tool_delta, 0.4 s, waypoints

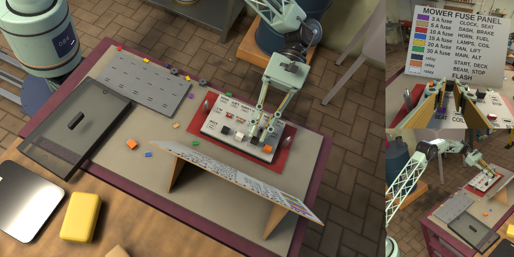R 269 853 475, -39 42 -82, -90 0 43, 21. Base. Camera 1800, 7 87 49, 100 -8 0

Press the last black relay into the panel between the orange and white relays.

R496500504500500500479 B500500500
